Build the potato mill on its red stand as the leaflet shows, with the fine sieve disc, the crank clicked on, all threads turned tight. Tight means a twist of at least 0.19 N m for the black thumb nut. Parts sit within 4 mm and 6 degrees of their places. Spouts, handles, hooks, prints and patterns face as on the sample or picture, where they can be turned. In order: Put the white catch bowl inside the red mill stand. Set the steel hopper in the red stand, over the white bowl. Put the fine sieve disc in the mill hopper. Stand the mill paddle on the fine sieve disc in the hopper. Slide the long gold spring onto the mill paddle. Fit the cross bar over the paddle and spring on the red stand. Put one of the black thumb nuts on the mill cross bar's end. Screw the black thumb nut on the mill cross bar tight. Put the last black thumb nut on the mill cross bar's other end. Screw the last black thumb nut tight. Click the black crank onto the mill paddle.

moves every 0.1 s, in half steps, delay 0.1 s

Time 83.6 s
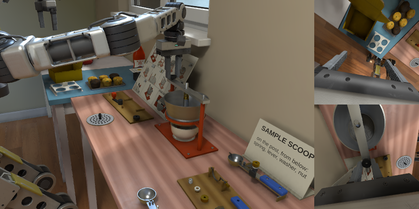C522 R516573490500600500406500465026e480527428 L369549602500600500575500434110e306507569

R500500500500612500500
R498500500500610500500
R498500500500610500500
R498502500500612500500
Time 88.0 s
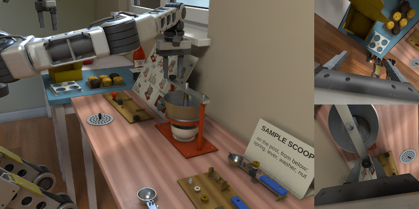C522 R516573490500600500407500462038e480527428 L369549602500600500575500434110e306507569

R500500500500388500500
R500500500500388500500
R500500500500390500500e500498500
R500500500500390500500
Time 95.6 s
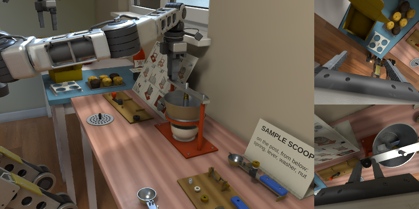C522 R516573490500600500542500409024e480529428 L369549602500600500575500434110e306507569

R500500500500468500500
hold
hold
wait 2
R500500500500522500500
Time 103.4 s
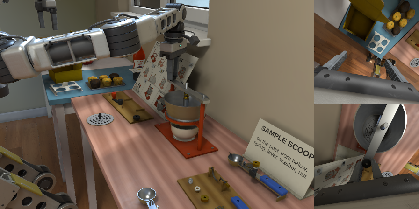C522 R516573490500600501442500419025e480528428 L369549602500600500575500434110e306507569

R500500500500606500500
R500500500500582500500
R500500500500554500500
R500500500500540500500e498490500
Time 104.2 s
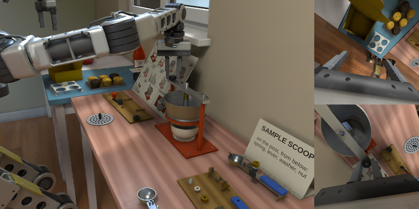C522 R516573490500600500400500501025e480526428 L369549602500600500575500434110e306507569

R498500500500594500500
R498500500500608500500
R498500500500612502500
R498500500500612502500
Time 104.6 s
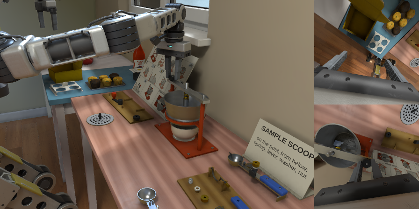C522 R516573490501600500424500565025e480526428 L369549602500600500575500434110e306507569

R498500500500612502500
R498500500500612502500e498490502
R498500500500612500500
R498500500500612500500
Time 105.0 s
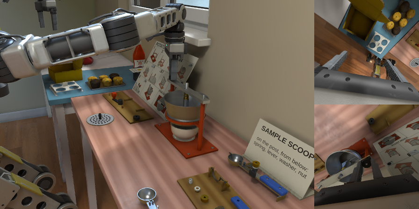C522 R516573490500600500497500600025e479525428 L369548602500600500575500434110e306507569

R498500500500608500500
R498500500500588500500
R498500500500566500500
R498500500500554500500
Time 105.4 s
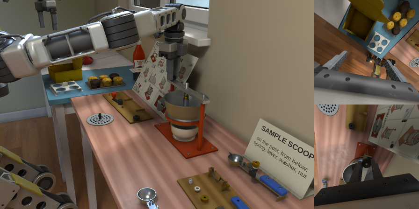C522 R516573490500600499563500578025e479524428 L369549602500600500575500434110e306507570

R498500500500550500500
R498500502502550500500
R498500502502552500500
R498500502500552500500e498494502
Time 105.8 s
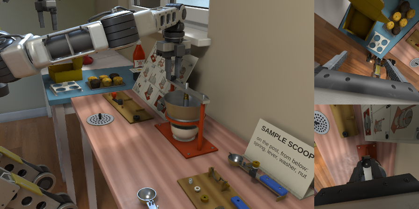C522 R516573490500600500588500548025e479523428 L369549602500600500575500434110e306507570

R498500500500550500500
R498500500500550500500
R500500500500548500500
R498500500500532500500
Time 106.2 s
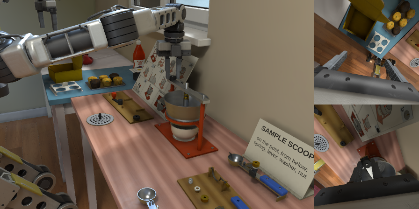C522 R516573490500600500599500513024e479522428 L369549602500600500575500434110e306507569

hold
R500500500500494500500
hold
hold
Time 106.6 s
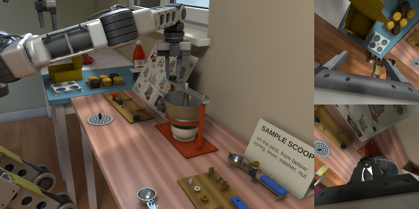C522 R516573490500600500600500506024e479522428 L369549602500600500575500434110e306507570

hold
hold
R500500500500510500500
R500500500500522500500
R500500500500530500500
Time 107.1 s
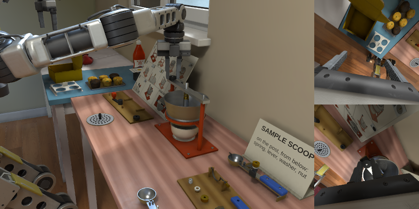C522 R516573490500600500600500502024e479522428 L369549602500600500575500434110e306507569

R500500500500530500500
R500500500500524500500
R500500500500518500500
hold
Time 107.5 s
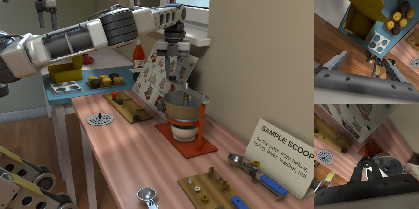C522 R516573490500600500599500485024e479522428 L369549602500600500575500434110e306507569

R500500500500506500500
hold
hold
R500500500500502500513
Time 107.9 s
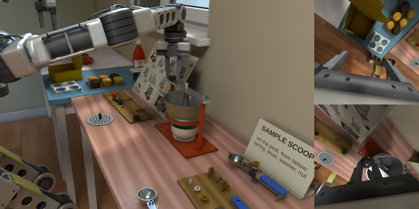C522 R516573490500600500598500482024e479522428 L369549602500600500575500434110e306507569

hold
hold
hold
R500500500500490500500
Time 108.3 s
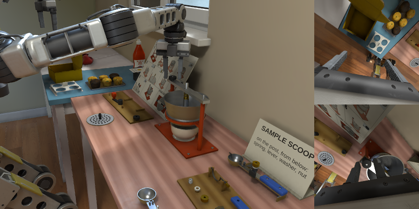C522 R516573490500600500598500481037e479522428 L369549602500600500575500434110e306507569

R500500500500470500500
R500500498500442500500
R500500500500412500500
R500500500500394500500
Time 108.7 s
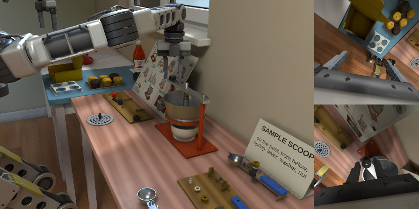C522 R516573490500600500599500512037e479522428 L369549602500600500575500434110e306507569

R500500500500390500500
R500500500500388500500
R500500500500388500500
R500500500500388500500e500500500
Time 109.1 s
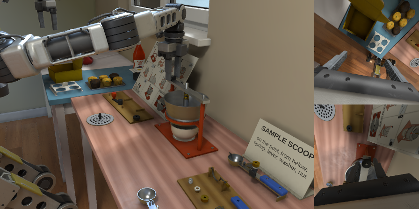C522 R516573490500600500559500581037e479524428 L369549602500600500575500434110e306507569

R500500500500388500500
R500500502500388500500
R500500500500388500500
R500500500500388500500
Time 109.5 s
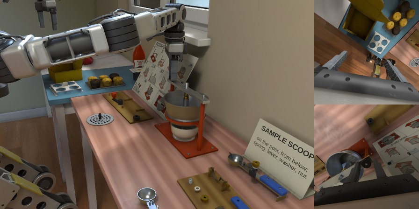C522 R516573490500600500480500598037e479525428 L369549602500600500575500434110e306507569

R500500500500388500500
R500500500500390500500
R500500500500390500500
R500500500500388500500e500500500
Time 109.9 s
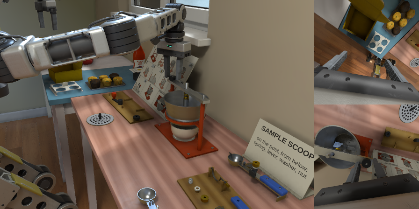C522 R516573490500600500415500552037e480527428 L369549602500600500575500434110e306507569

R500500500500388500500
R500500500500388500500
R500500500500388500500
R500500500500402500463
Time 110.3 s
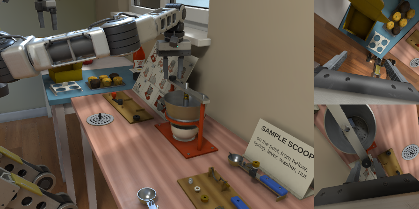C522 R516573490500600500404500472037e480527428 L369549602500600500575500434110e306507569

R500500500500426500500
R500500500500454502500
R500500500
R500500500500494500500
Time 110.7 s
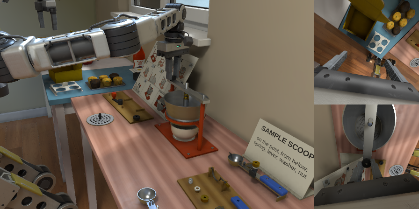C522 R516573490500600500427500431024e480528428 L369549602500600500575500434110e306507569

hold
hold
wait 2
R500500500500522500500
R500500500500542500500
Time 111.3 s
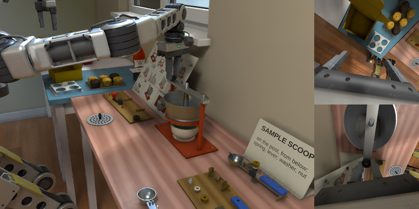C522 R516573490500600500428500431024e480528428 L369549602500600500575500434110e306507569

R500500500500552500500
R500500500500498500500
hold
hold
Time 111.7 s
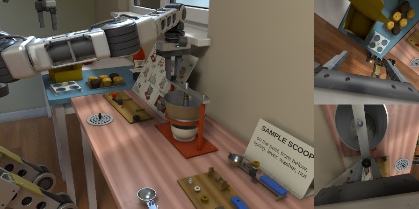C522 R516573490500600500416500445024e480528428 L369549602500600500575500434110e306507570

hold
hold
R500500500500510500500
R500500500500522500500
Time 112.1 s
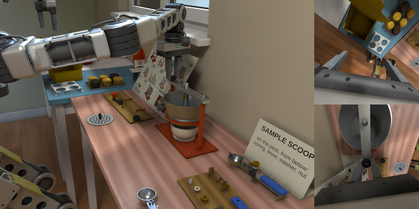C522 R516573490500600500419500442024e480528428 L369549602500600500575500434110e306507569

R500500500500528500500
R500500500500530500500
R500500500500526500500
R500500500500520500500
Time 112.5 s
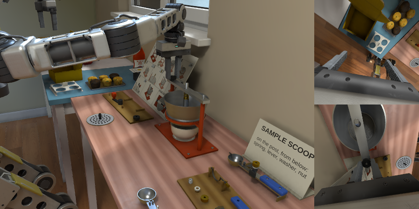C522 R516573490500600500410500457024e480528428 L369549602500600500575500434110e306507569

R500500500500514500500
hold
hold
R500500500500502500513
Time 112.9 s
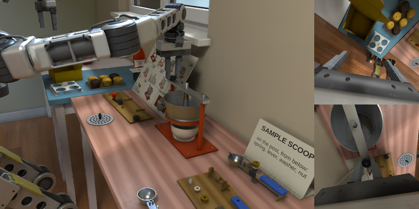C522 R516573490500600500407500462024e480528428 L369549602500600500575500434110e306507569

R500498500500500500500
R500490500
R498478500
R488464503500496500500
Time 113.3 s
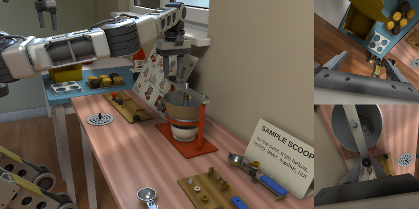C522 R516572490500600500407500462037e480528428 L369549602500600500575500434110e306507569

R475458508500488500500
R461478512500480500500
R448506515500472500509
R440532514500468500500
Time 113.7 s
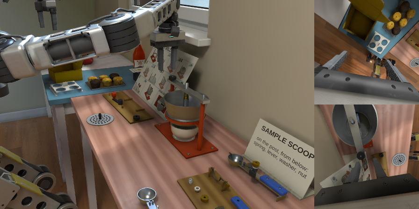C522 R509566492500600500412500452037e480525428 L369549602500600500575500434110e306507569

R436546516500466500500
R436558518500466500500
R438566518500466502500e504518500
R440576516500468502500
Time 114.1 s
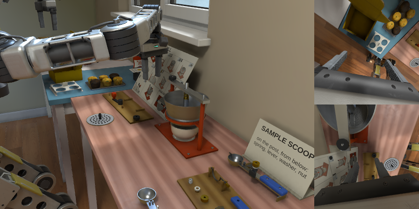C522 R496577496501600500427500432046e480529425 L369549602500600500575500434110e306507569

R442580514500468500500
R453588511500474500500
R463590510500482500500
R477586506500490500500
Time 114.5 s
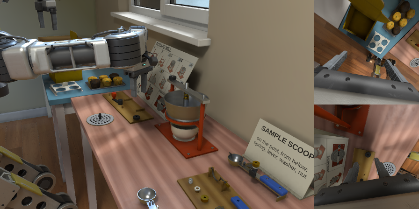C522 R485595498500600500443500418046e481535426 L369549602500600500575500434110e306507569

R492572501
R498550500
R500530500
R500516500
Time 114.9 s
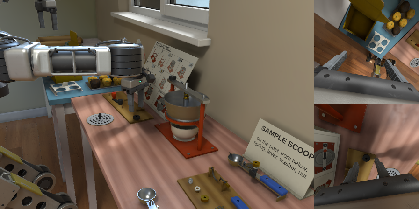C522 R482608499500600500445500416046e482542428 L369549602500600500575500434110e306507570

R500508500
hold
hold
hold
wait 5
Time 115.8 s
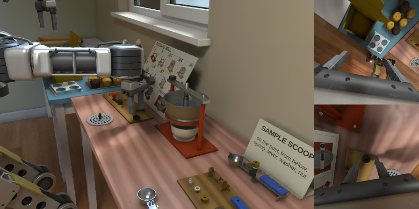C522 R482610499500600500445500416046e482543428 L369549602500600500575500434110e306507570

hold
R500506500
R500514500500498500500
R500526500
R502532500
R502528500
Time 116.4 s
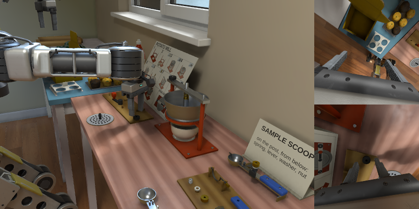C522 R482613499500600500446500416046e482544428 L369549602500600500575500434110e306507570

R500520500
R500512500
R500506500
hold
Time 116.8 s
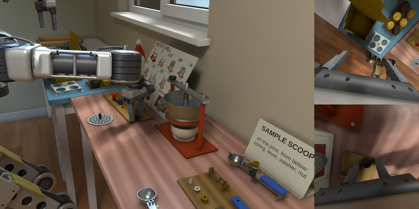C522 R483618499500600500446500416046e481546429 L369549602500600500575500434110e306507570

hold
R500500500500500502460
R500500500500500502460
R500500500500500500474
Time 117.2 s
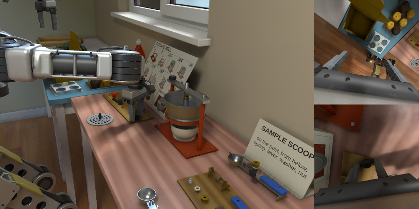C522 R483618499500600500446500416026e481546429 L369549602500600500575500434110e306507570

hold
hold
hold
R500488500
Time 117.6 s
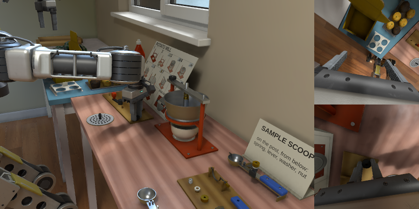C522 R482618499500600500446500416025e481546429 L369549602500600500575500434110e306507570

R500472500500498500500
R502448498e503472492
R505428494e501462490 Le502500500
R513410487
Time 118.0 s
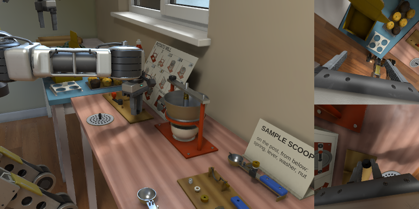C522 R483610499500600500447500415025e482543428 L369549602500600500575500434110e306507570

R524404478
R538408466
R547416455
R556426447
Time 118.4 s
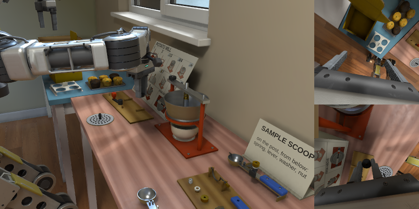C522 R489590493500600500447500415025e481535422 L369549602500600500575500434110e306507569

R562434442
R565444438
R567448434
R571452433
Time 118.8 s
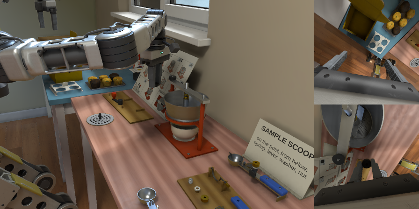C522 R502576480500600500447500415025e480531413 L369549602500600500575500434110e306507569

R571454433e492482477
R571454435
R571454433
R571456433
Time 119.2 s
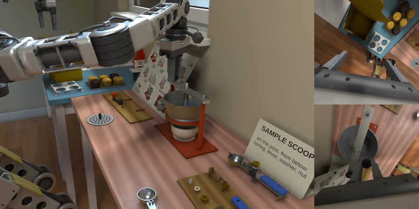C522 R518566466499600500447500415025e478528408 L369549602500600500575500434110e306507569

R571458433500502498500
R571470433
R571486435
R558518448
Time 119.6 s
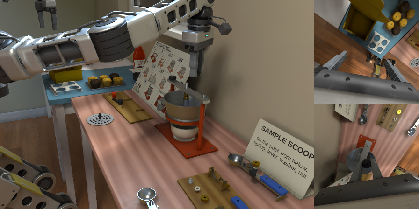C522 R533558451500600501446500416025e478526409 L369549602500600500575500434110e306507569

R538542466
R520546482
R507534493
R500520500
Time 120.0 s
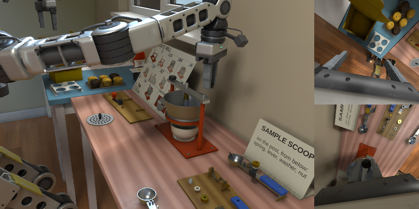C522 R540566444500600500446500416025e479528411 L369549602500600500575500434110e306507569

R500510502
hold
hold
hold
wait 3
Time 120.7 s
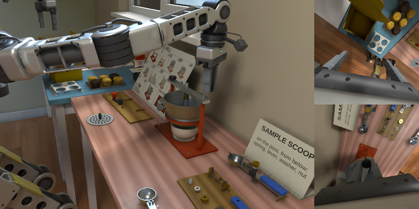C522 R540568444500600500446500416025e479529410 L369549602500600500575500434110e306507569

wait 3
R498500500
R494500501
R490500503
R490502503
R490502503
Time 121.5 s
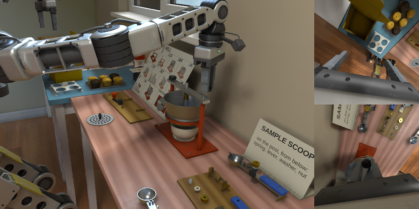C522 R538568445500600500446500416025e478529409 L369549602500600500575500434110e306507569

R492504503
R494506501
R496510502
R498510500
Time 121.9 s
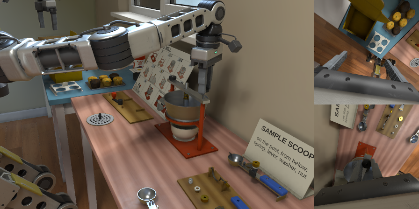C522 R537569445500600500446500416025e478530407 L369549602500600500575500434110e306507569

R498510500
R500510500
R500510500
R500508500
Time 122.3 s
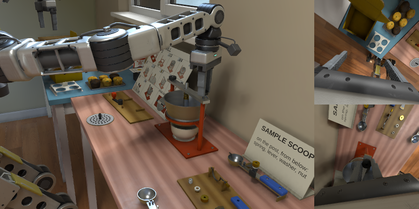C522 R537571445500600500446500416025e478531406 L369549602500600500575500434110e306507569

R500508500
R500508500
hold
R500500500
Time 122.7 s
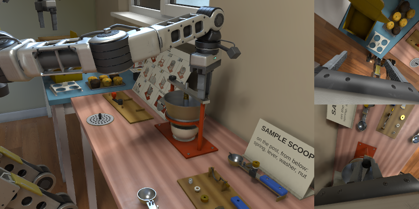C522 R537573445500600500446500416025e478532405 L369549602500600500575500434110e306507569

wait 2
R500500500500518500500
R500500500500542500500
R500500500500570500500
R500500500500590500500e502494502
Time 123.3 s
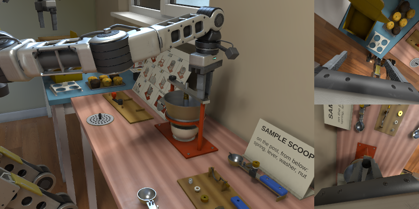C522 R537573445500600500434500424025e478532405 L369549602500600500575500434110e306507569

R500500500500600500500
R500500500500604500500
R500500500500604500500
R500500500500602500500
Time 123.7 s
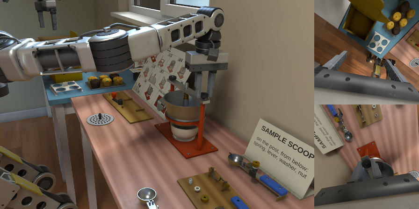C522 R537573445500600500401500486025e478531405 L369549602500600500575500434110e306507569

R500500500500602500500
R500500500500604500500
R500500500500604500500e498494500
R500500500500604500500
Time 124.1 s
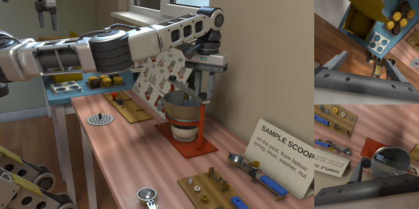C522 R537573445500600500419500558025e478531405 L369549602500600500575500434110e306507569

R500500500500604500500
R500500500500604500500
R500500500500602500500
R500500500500602500500
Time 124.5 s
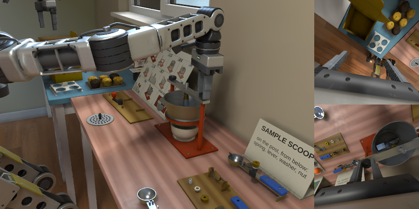C522 R537573445500600500482500598025e478531405 L369549602500600500575500434110e306507569

R500500500500604500500
R500500500500604500500
R500500500500604500500e500496500
R500500500500604500500
